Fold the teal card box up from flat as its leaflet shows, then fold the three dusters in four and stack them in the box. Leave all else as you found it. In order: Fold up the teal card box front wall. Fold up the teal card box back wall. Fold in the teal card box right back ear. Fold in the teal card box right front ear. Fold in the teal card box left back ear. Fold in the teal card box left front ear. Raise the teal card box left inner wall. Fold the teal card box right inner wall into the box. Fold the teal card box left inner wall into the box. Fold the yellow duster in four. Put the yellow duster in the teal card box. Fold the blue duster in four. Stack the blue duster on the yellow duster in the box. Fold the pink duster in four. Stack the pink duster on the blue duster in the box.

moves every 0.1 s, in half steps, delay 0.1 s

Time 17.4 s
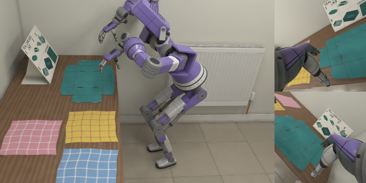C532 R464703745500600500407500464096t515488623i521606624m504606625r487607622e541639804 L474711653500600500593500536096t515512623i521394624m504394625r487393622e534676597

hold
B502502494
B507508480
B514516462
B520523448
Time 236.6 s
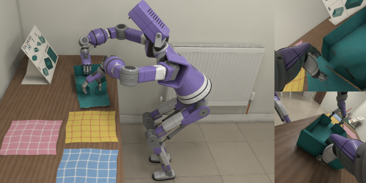C532 R432750708500600502526501403003t516539623i520557625m504557624r488558622e487691760 L448741637501600500597500523073t515497624i521409626m504409625r487409621e504678576

L492500531
L492502531
L492502531
L493500530e484490528
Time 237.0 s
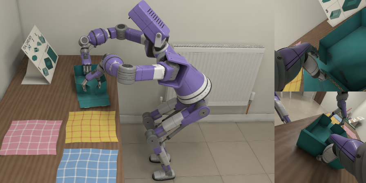C532 R432750708500600502526501403003t515539623i520557625m504557624r488558622e487691760 L447741643501600500597499524073t515497624i521409626m504409625r487409621e500678581

L493500530e485490526
L492500531t501500500
L492502531
L493500530i501500500
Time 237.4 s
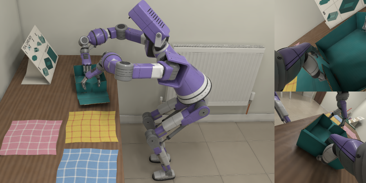C532 R432750708500600502526502403004t515539623i520557624m504557624r488558622e487691760 L445741649501600500597499524073t514497624i521409626m504409625r487409621e497677586

L493500530
L493500530
L494500525t502500500
L496500519
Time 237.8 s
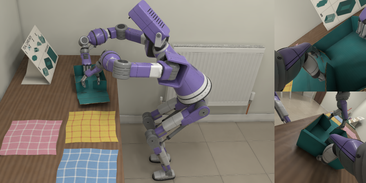C532 R432750708500600502526502403004t515539623i520557624m504557624r488558622e487691760 L444741656501600500597499523073t514497624i521409626m504409625r487409621e494678592

L496502509
L498502503
Lt501501500
Li500500499
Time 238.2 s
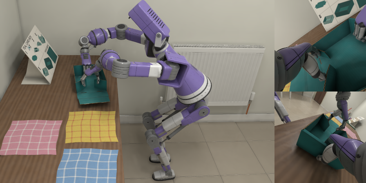C532 R432750708500600502526502403004t515539623i520557624m504557624r488558622e487691760 L443741657501600500597499523072t515497624i521410626m504409625r487409621e493678593

L499500502t501504500i500497499m500497500r500497500
L499500504t501511500i500489500m500492500r500491500
L497500508t501516498i500486500m500487500r500488500
L496500512t501517496i500487498m500488500r500488500
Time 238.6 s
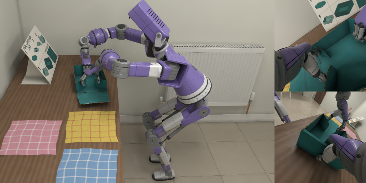C532 R432750708500600502526502403004t515539623i520557624m504557624r488558622e487691760 L443741658501600500597499523091t515507624i521400626m504401625r487400622e493678594

L495500516t501513495i500489496r500494500
L494500518t501510496i501492496r500497500
L494500518
L495500516t503501500i501493497
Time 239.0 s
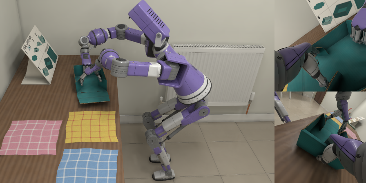C532 R432750708500600502526502403004t515539623i520557624m504557624r488558622e487691760 L442741661501600500597499524096t515519620i521394624m504394625r487393622e491678597

L495500516t504498501i501494497
L494500518t504496502e494494518
L494500518t502496501i501496498
L494500518t501495501
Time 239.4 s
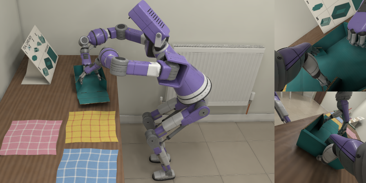C532 R432750708500600502526502403004t515539623i520557624m504557624r488558622e487691760 L441741665501600500597499523096t518514622i521392623m504394625r487393622e490678601

L495502516t499496501i501496498
L496502512t500496502i501496499
L497500510t499496502
Lt499497500i501498499
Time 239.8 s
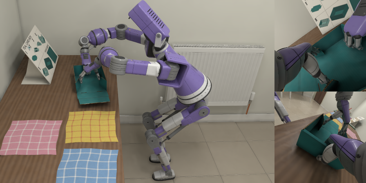C532 R432750708500600502526502403004t515539623i520557624m504557624r488558622e487691760 L440741668501600500597499523096t517509624i522391623m504394625r487393622e490678603

hold
Lt499501499i500501500
hold
Lt500502499i499501500
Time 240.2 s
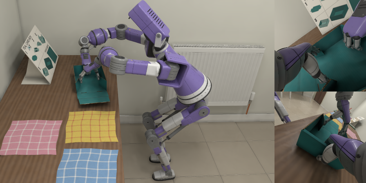C532 R432750708500600502526502403004t515539623i520557624m504557624r488558622e487691760 L440741668501600500597499523096t515507624i522392623m504394625r487393622e489678603

Li499502501
Li499504502
Li500505502
hold
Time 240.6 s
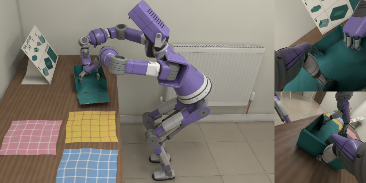C532 R432750708500600502526502403004t515539623i520557624m504557624r488558622e487691760 L440741668501600500597500523096t516507623i521395624m504394625r487393622e489678603

Lt499494503i500506502m500502500r500502500
L501488496t499486502i500509501m500507500r500508500
L502472487500502500500t500485501i500512500m500512500r500512500
L508454473499506502500t500492499m500511500r500512500
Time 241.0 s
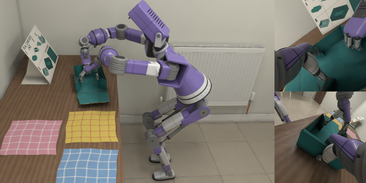C532 R432750708500600502526501403004t515539623i520557624m504557624r488558622e487691760 L441738667500600500597500523075t515494625i521408626m504402626r487401622e490677602

Rt499527487i500485494 L512444461499512504500t500495499i500507499m500512500r500512500e525468454
L513444452500520507500i500509500m500512500r500512500e536468432
L514456448499526512500t500496500i500504500m500510500r500510500e542478424
L515470446499530514500t500496500i500504500m500505500r500505500
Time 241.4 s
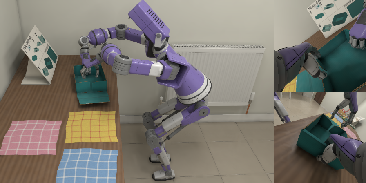C532 R432750708500600502526501403003t515539623i521557625m504557624r488558622e487691760 L443727657494600500599506510058t515489624i521417626m504417626r487417622e497671589

L515480446499532514500t500495500i500502500m500501500r500503500
L514488445501532516500t501483498i500510499m500504499r500501500
L514496448504532515500t500499500i500501500m500501500
L516502449505532516500t500505500i500499500
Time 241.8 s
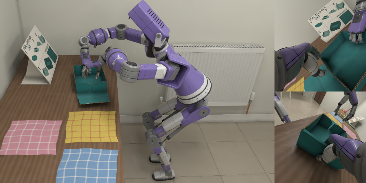C532 R432750708500600502525501403003t515539623i521557625m504557624r488558622e487691760 L446724648484599502598516489042t515479624i521423625m504420625r487419622e505673576

L517504450505532516500
L517508450505532514500t500504500e574530435
L517508450505530514500e579524442
L516508449506532515500
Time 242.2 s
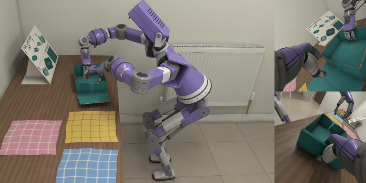C532 R432750708500600502526501403004t515539623i521557625m504557624r488558622e487691760 L449725637474596510591527468052t515486624i521420625m504419626r487419622e520679561

L514510451506532515500
L514508448508532513500
L514512445509532512500
L507510448510526513500
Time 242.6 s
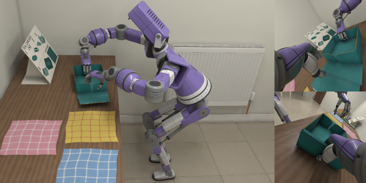C532 R432750708500600502525501403003t515539623i521557625m504557624r488558622e487691760 L453727626468592523575540447052t515487624i521420625m504419626r487419622e540686550

L504510451510522510500
L505514454508522509500
L505516456508522509500
L506520459508524509500
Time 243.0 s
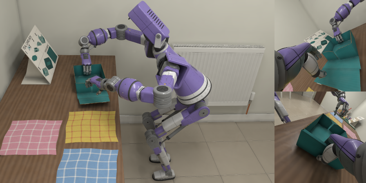C532 R432750708500600502525501403003t515539623i521557625m504557624r488558622e487691760 L454729617466588533565548441052t515487624i521420625m504419626r487419622e547690548

L505524464510526510500
L505534474512526514500
L502542484510520513500
L500544493508510509500
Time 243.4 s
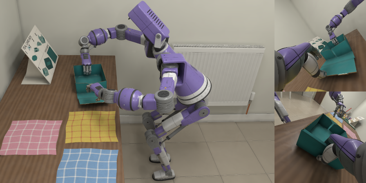C532 R432750708500600502525502403003t515539623i521557625m504557624r488558622e487691760 L455736610466582547548558434052t515487624i521420625m504419626r487419622e549697547

R500506500 L498536499e498524503
L500518500
hold
hold
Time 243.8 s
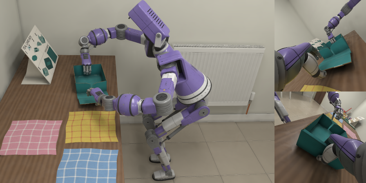C532 R432750708500600502525502403003t515539623i521557625m504557624r488558622e487691760 L455740610465580549546560435052t515487624i521420625m504419626r487419622e549701548

L499508502
L500518503502500501500
L500528507
L499532512503500502500
L494524521e494530505
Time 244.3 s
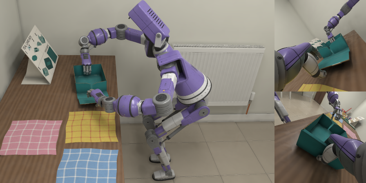C532 R432750708500600502525502403003t515539623i521557625m504557624r488558622e487691760 L455744611464579550546561435052t515487624i521420625m504419626r487419622e548703548

L493514530e491524506
L490498533e488516506
L488486529e489510504
L493474520e493504502
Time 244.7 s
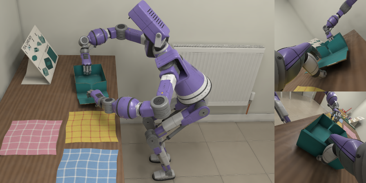C532 R432750708500600502525502403003t515539623i521557625m504557624r488558622e487691760 L453746617464579550545562436052t515487624i521420625m504419626r487419622e546707549

L494466515498500499500e494498501
L494462511497500498500e496490499
L496462512497502498500e493488500
L495464514497502498500
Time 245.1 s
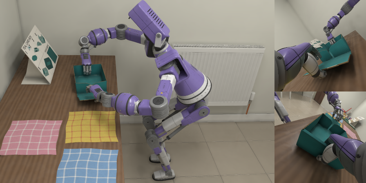C532 R432750708500600502525502403003t515539623i521557625m504557624r488558622e487691760 L452739620465580549546560435052t515487624i521420625m504419626r487419622e544706549

L495466516497502498500
L496466519495502496500
L494466521495504496500
L493468522495504496500
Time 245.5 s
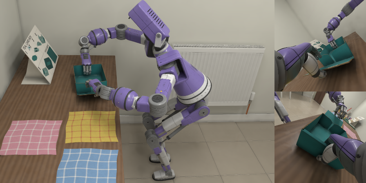C532 R432750708500600502525502403003t515539623i521557625m504557624r488558622e487691760 L452732623467582547546558433052t515487624i521420625m504419626r487419622e542704550

L493470522495504496500
L494470525494504495500
L493470530494504495500
L493472530494504495500
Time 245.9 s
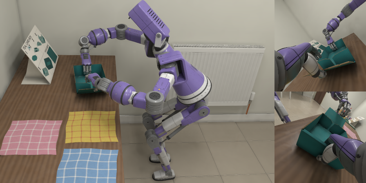C532 R432750708500600502525502403003t515539623i521557625m504557623r488558622e487691760 L450726628471584545546554429053t515487624i521420625m504419626r487419622e537701551

L492474531494504495500
L492478531494504495500
L492478531492506497500e466478515
L492480534492506497500t501499500
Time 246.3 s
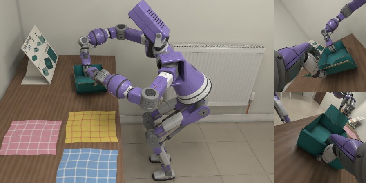C532 R432750708500600502525502403003t515539623i521557625m504557623r488558622e487691760 L449721634475587542545549425053t515487624i521420625m504419626r487419622e530698553

L491482536492504497500
L491486536494504495500t501498500
L490484537492504497500
L491486538492504497500
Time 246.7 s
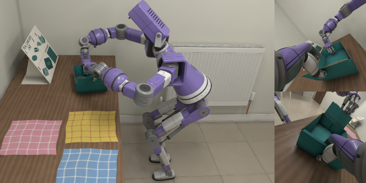C532 R432750708500600502525502403003t515539623i521557625m504557623r488558622e487691760 L448717641479590538544543421053t515487624i521420625m504419626r487419622e523694557

L491488538494504498500
L493494530495504496500
L494496521497504498500
L497498510
